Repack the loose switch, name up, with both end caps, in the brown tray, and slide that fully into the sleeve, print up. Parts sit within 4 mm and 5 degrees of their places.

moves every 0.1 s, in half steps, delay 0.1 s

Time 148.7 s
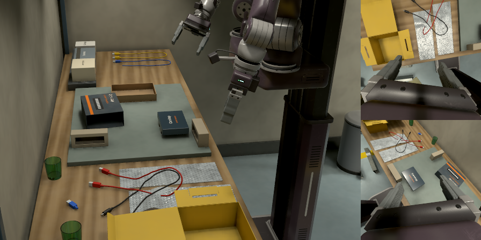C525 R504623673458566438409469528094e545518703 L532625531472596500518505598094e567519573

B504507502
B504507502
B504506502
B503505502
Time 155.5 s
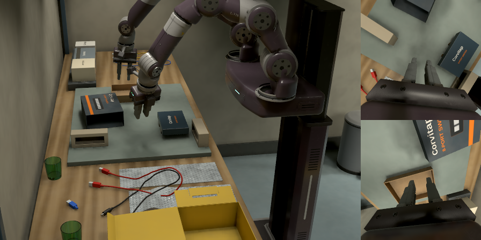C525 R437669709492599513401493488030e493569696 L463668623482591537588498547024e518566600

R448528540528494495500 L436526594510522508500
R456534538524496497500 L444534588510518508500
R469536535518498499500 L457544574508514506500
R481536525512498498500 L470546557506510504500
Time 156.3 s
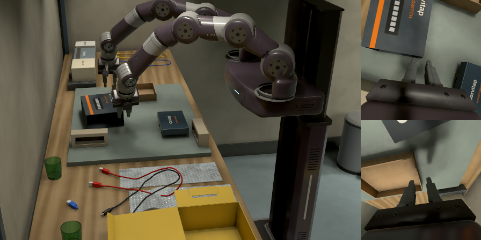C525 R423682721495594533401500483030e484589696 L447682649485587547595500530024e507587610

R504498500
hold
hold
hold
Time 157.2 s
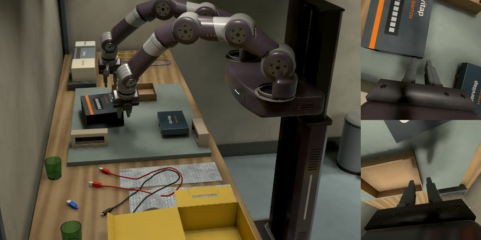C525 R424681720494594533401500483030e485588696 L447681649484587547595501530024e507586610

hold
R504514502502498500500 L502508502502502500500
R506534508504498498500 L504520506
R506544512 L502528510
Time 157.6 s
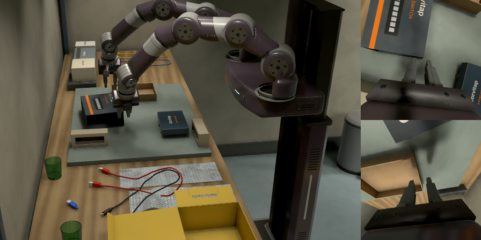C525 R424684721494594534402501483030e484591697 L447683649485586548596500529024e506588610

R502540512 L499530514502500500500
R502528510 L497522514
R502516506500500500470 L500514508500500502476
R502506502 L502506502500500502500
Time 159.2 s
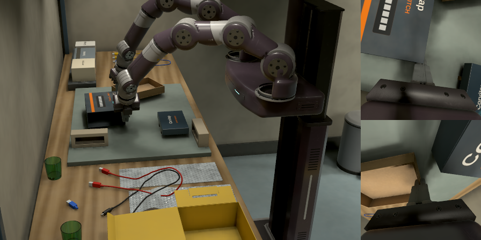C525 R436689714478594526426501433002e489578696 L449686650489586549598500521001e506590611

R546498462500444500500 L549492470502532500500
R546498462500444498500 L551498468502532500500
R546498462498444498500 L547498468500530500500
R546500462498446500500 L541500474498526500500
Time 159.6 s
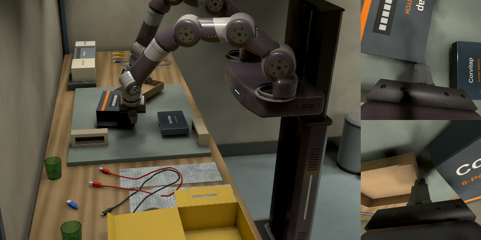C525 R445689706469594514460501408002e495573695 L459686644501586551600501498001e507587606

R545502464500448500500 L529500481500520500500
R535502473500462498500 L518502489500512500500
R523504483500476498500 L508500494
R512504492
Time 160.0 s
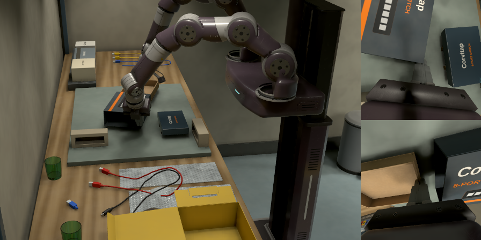C525 R451689700467594504488501401002e502573695 L463686641505586550599501488001e507587605

R506500496500496500500
hold
hold
R500508504500502502500 L502508498
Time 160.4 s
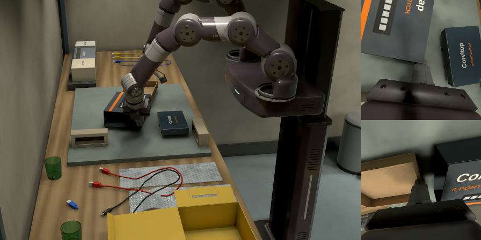C525 R452690700467594504490500400002e503573695 L463686641505586550599501488001e507587605

R500518506 L502516500502498500500
R500518506502502502500 L502516500502496502500
R500508502502502502518 L500510498500496502519
R504504500
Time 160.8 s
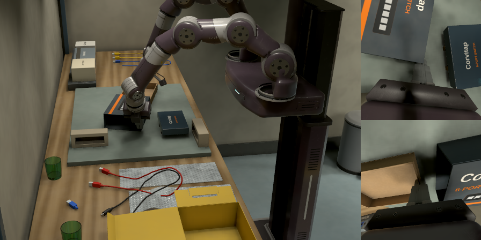C525 R451693701466594504489501401013e504577696 L463689641504586551600501490019e507589605

L502500500500500500500
hold
R504496498 L502496498
R508490498 L502492494
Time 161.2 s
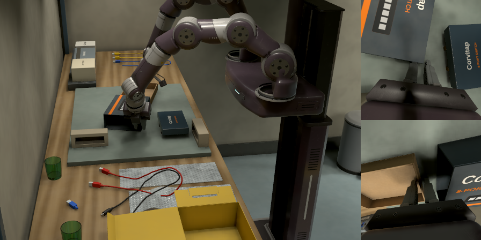C525 R451693701466594505489501401020e504577696 L463690641504586551600501490020e507589605

R510478498 L502486492
R516460497 L501474486
R522444491 L501464478
R521432477500498502500 L503458474
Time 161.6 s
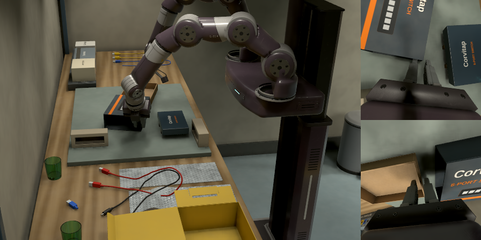C525 R454686701465594505489501401020e507570695 L463685638504586551600501490020e508585603

R514430461502496502538 L509456472
R497442432504496504500 L519452471496498498500
R478462405506494506500 L535454471494496498538
R466480389506492508500 L553464478492494496500
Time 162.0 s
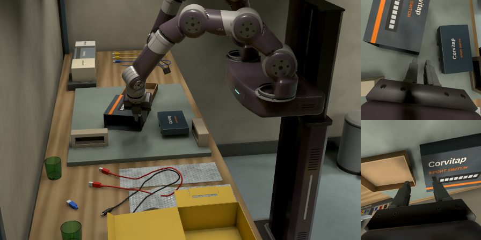C525 R453674687462592506492503400058e510561686 L467675633503587549600501492037e512575600

R459492384506490508500 L569476483488492496500
R455496382504490506500 L580486491486490495500
R455496384504490506500 L586494495486490495500
R455498382502490506500 L588498498484490495500
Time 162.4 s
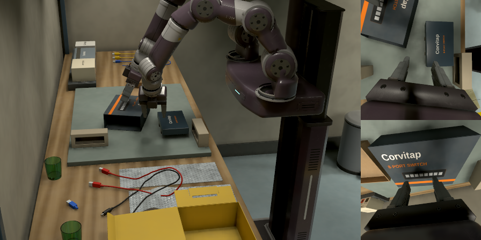C525 R444673663458590507498507400058e506564671 L482672630502591541600498499058e522564601

R455498382500490504500 L588500498482490495500
R455498382496490504500 L588502498480490497500
R455498382494488502500 L588504496478490497500
R455498384494488502500 L586504495478488499500
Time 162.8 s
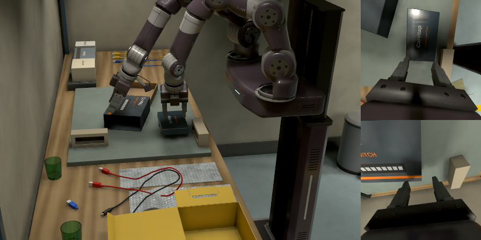C525 R434673638456590503505506400058e501570658 L501673629501596528600497508058e531556606

R455500386494488502500 L584506497478488501500
R454508396494490502500 L578510497478490501500
R457516412494492500500 L568514499480492501500
R466520445494494500500 L544516500488494500500
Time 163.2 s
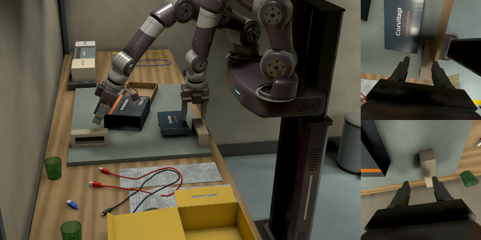C525 R425675616457590497512503401058e498584649 L517675628498599513599500516058e538552612

R477518475496496502500 L524516501494498500500
R488510494
hold
hold
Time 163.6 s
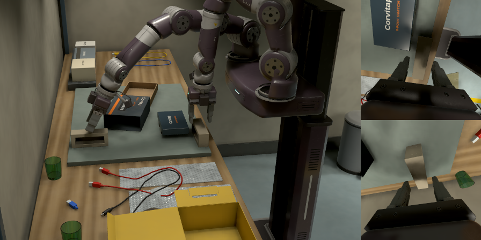C525 R422678612456590495514501401058e496590647 L520677628498599510599501517058e538553614

hold
L502500500
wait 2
R502498504
hold
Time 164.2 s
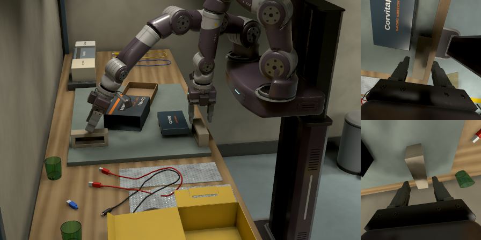C525 R422678613456590495514501401058e496589648 L520677628498599510599501517058e538553614

R500498502
hold
hold
R502508500498498500500 L502512500
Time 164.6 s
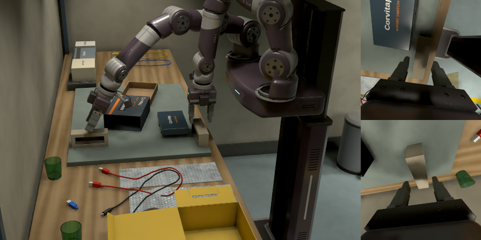C525 R421678613456590495514501401058e496590648 L520677628498599510599501517058e538553614

R502518500 L504524498500500498500
R496524500 L504528500
R490522498 L502524502
R492516500 L502518502
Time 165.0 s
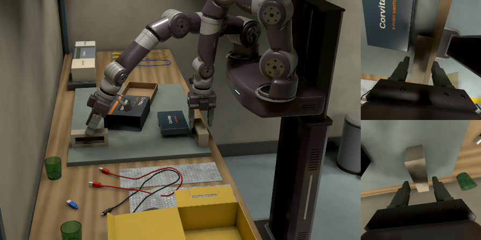C525 R420683612456590494514500401058e495594648 L520683627499599510599499517058e537559614

R496510500500498500500 L502510502
hold
hold
hold
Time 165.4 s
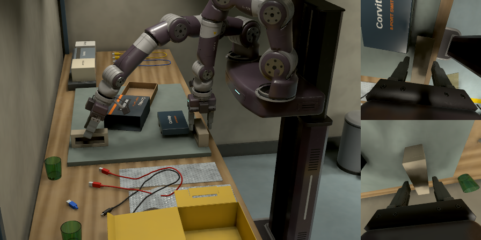C525 R419684612457590494515500401058e494596648 L520684628499599510599500517058e537560615

R502498500500500500477 L502500500500500500477
hold
hold
hold
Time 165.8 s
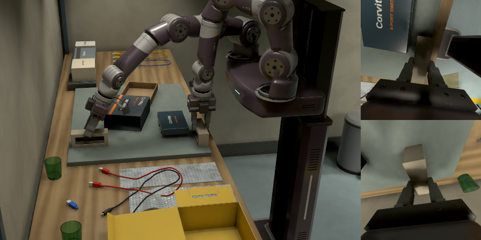C525 R419684612457590494515500401037e494596648 L520684628499599510599499517037e537560615

R502494502 L500492500
R502488502500500500497 L500482500500498500497
R502474500 L500466500
R504460500 L498444498
R504450500 L488426494
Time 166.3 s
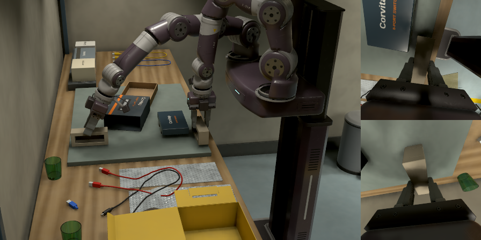C525 R419681612457590494515500401037e495593648 L519679627499599510598499518037e537553614

R504444502 L477416483
R504440500 L455432466
R504436498 L432460449498500500500
R506448496 L432484449
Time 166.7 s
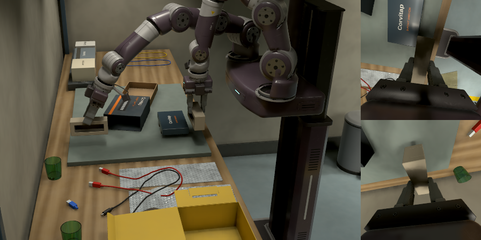C525 R420669612457590493515500401037e497584649 L512664623499599511598499518037e538543607

R510468494 L449496462
R512484496 L473500481
R508492498 L490498494
hold
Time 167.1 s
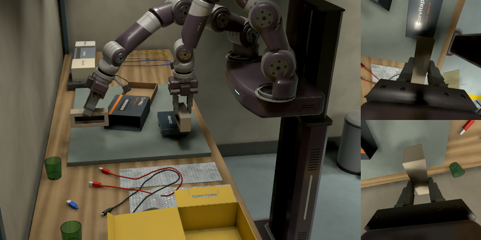C525 R421663611457590494515500401037e499581649 L503663616499599510598499517037e535545604

hold
hold
hold
R502498502
L502500502
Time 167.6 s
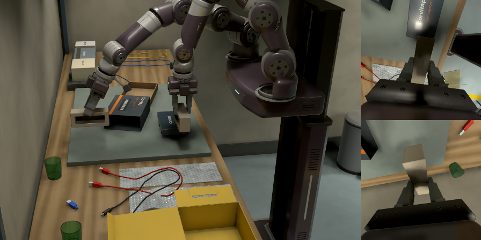C525 R421663611457590494515500401037e499581649 L503663616499599510598500518037e535545604

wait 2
L502498502
hold
B499499500
B495493500
B486482501
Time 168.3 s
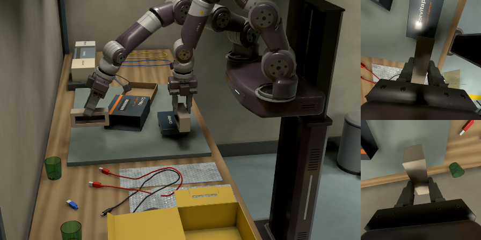C525 R422663611457590494515500401037e499581650 L503663616499599510598500518037e535545605

B476471502
B469462503
R508492510498500502500 B466457503
B466457503
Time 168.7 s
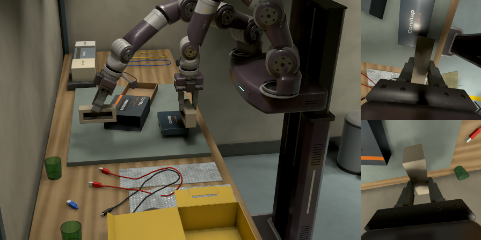C525 R430663625457590493516500401037e509580667 L511663631498599510598500518037e545544622

R498502498 B470462503
B477472502
B487484501
hold
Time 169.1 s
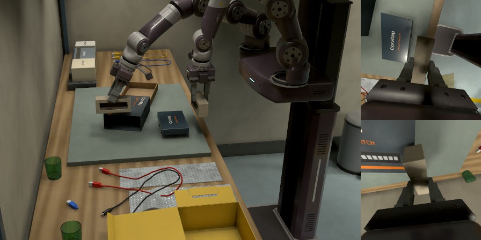C525 R439663642457590492517500401037e516581680 L520663648498600510598500519037e552545636

hold
hold
hold
hold
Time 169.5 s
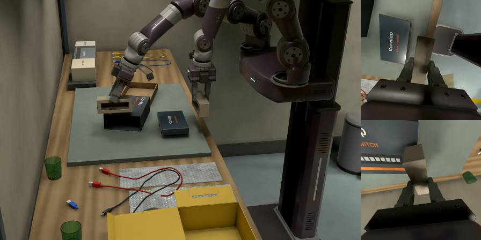C525 R439664640457590493517500401037e516581680 L520663647499599510598499519037e553545636

hold
hold
hold
R502490500 L498500496500506500500
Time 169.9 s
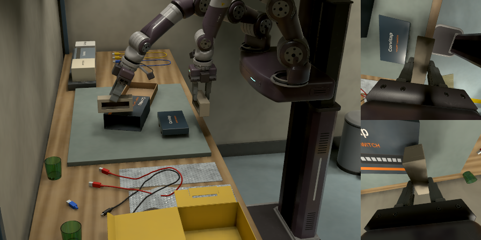C525 R439663641457590493517500401037e516581680 L520663647498599510598500519037e553545636

R508480504 L496500492500514500500
R529472513 L489502484500528500500
R553470524 L481506475500542502500
R573476533 L479508469500552502500
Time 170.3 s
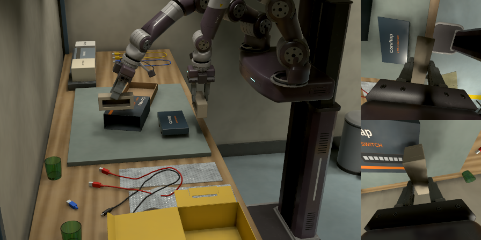C525 R441660642456590493517500401037e518576681 L519664645500599510600499508037e551546635

R588488542 L477508467500556500500
R594496548 L475508465500556500500
R594500552500500498500 L475508465498556502500
R590500556 L475508465498556502500
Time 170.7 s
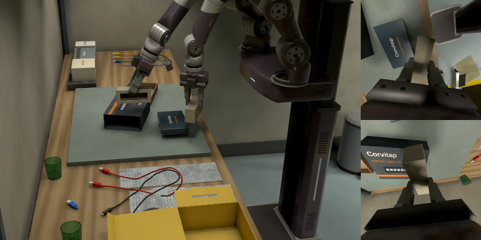C525 R461657652456589493517500401037e530558687 L513666637504599510593500463037e545550630

R588500562 L475508465500556500500
R583504567 L475508465500556500500
R577512569500500498500 L475508465500556502500
R566534561 L477508463498556502500
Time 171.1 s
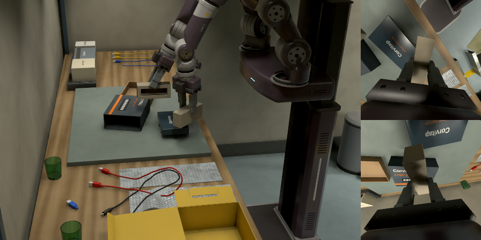C525 R478657665456589492517500401037e540551696 L507668630508599508570500429037e541554626

R554558546 L477510463498556500500
R537574525502500498500 L475514465500556500500
R522578511 L475522469500554502500
R514574503 L479544481500544502500
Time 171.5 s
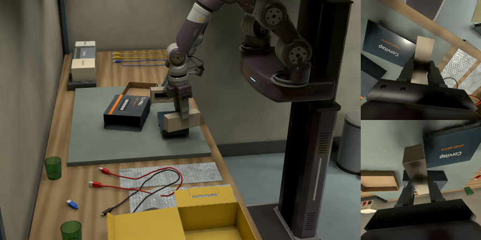C525 R487670673456590493517500401037e544562699 L502671622510599504535501406037e536559623

R510564498 L486562495500530502500
R506546498 L494554504498514502500
R504528498 L500534506
R504512500 L502514506500500500500
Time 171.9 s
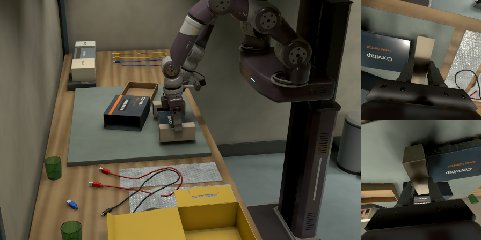C525 R488683673457590493517501401037e544572698 L498682621510599502517500401037e530568623

hold
L502498500500500502500
hold
hold
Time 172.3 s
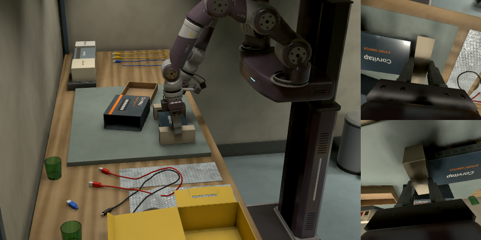C525 R489684673456590493517500401037e545573698 L499683621510600502516501401037e530568623

R498500500 L500500508498500498500
L497500514498500496500
R500500498 L497500516
R502500494500498500500 L499500514
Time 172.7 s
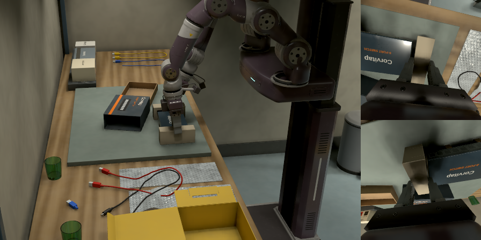C525 R488684673456590493517500401037e544573698 L498684623511599501516499401037e529569624

R504500490 L502500512
R504498490 L502498510
hold
hold
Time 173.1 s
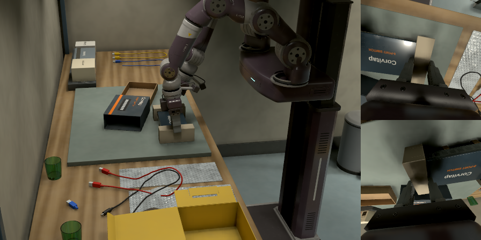C525 R489684671457590493518501402037e544574697 L498684625511599501516499401037e529569626

R502498500 L500498502
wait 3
R502500494 L502498510
R505500486 L501498518
R507500482498500498500 L499498522
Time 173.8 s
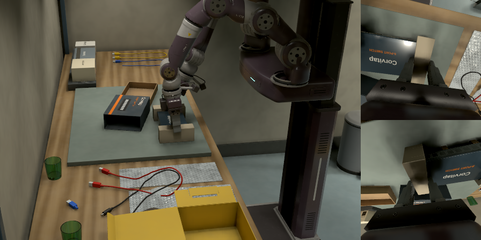C525 R489684670456590493518501402037e544574696 L498684626511599501516499401037e529569627

R507500482 L499498520
R505500484 L499498516
R504498490500500500500 L500496510
R504490494 L500490506
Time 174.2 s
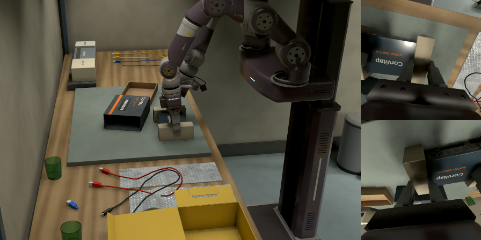C525 R489684666457590492517500402037e543574694 L497684630511599501516499401037e529569629

R502478498 L502478502
R500456498 L502456502
R502438500 L502438502500500500500
R502426500 L502426502
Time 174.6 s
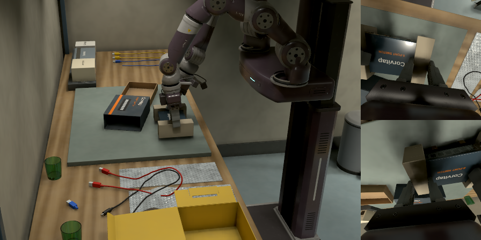C525 R489679666457590493517500402037e544567694 L497678630511599501517499401037e532564629

R502424500 L502422500
R500442498 L502442500
R498466500 L502466502
R498484500 L500484502
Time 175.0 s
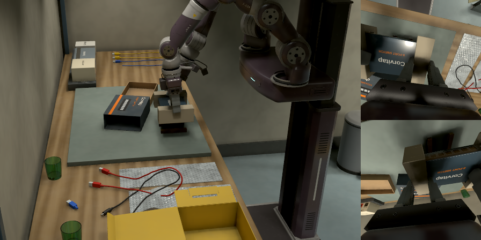C525 R490666666457590493517500402037e546557696 L497665630511599501517499401037e537557629

hold
hold
hold
B500499499
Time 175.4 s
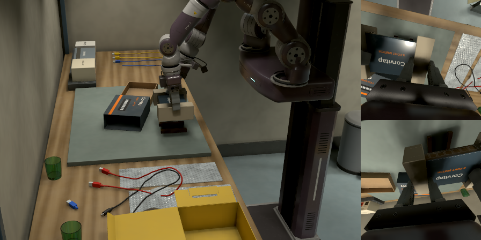C525 R489665666457590493517500402037e546556696 L497664630511599501517499401037e537557629

B502493493
B506480481
B510466468
B513454457
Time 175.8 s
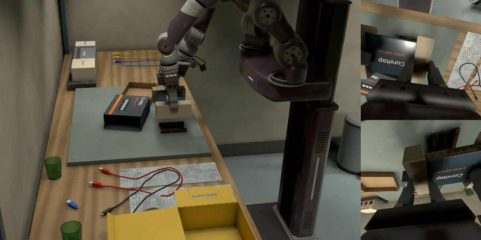C525 R486665678457590495512501401037e543556706 L492664642511599501512500401037e531557640

B514446449
B515441445
B515442445
B514446449
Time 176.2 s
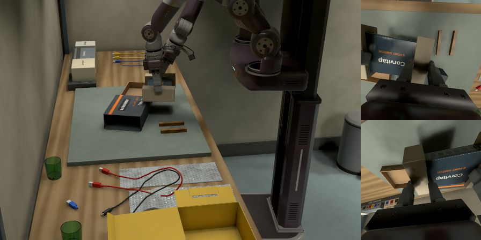C525 R477665721457590501497500400037e538556737 L477664684511599499496499400037e516557674

B511455457
B509466467
B506480480
hold
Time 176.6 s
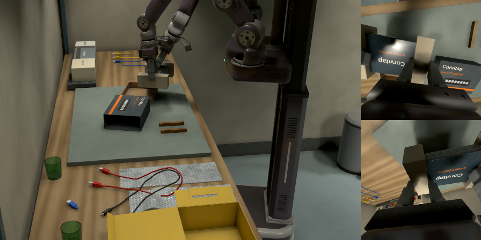C525 R475665748457590505487499401037e538556758 L472664712511599497486498401037e510557697

hold
hold
hold
hold
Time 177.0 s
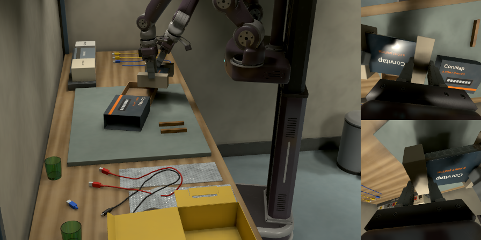C525 R475665746457590506486500401037e538556758 L472664710511599498486499401037e510557697

hold
hold
hold
R494502496 L494502496
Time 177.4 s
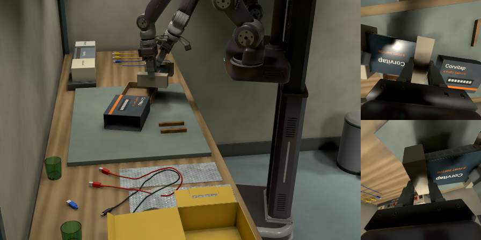C525 R475665747457590506486500401037e538556758 L471664711511599497486499401037e510557697

R482506495 L482506495
R460512494500498504500 L462514492502498504500
R440518492502496508500 L446520490502496508500
R432522491502496508500 L436522489502496508500
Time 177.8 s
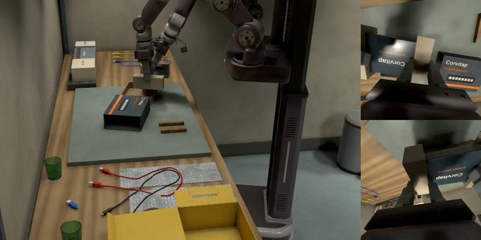C525 R467668746455589506488500401037e532561756 L464668709508600498487500401037e505562696

R436518491502498508500 L438518490500498508500
R454512496 L456514494
R476508499500498504500 L476508497500500504500
R492502500 L492502498
